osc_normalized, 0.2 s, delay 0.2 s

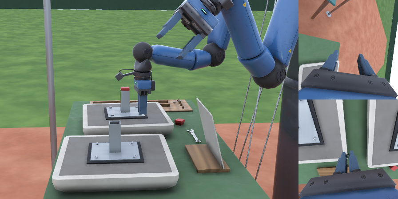R 487 -137 161, 0 0 -100, -7 -100 0, 12. L 551 387 475, 72 26 -64, 69 -17 71, 60. Base. Camera 872 1318 587, -26 -93 -25, -96 27 1

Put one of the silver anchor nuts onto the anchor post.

[0.162, 0.271, -0.051, -0.011, 0.007, 0.127, 1.00, 0.000, 0.000, 0.000, 0.000, 0.000, 0.000, -0.28, 0.000, 0.000, 0.000]
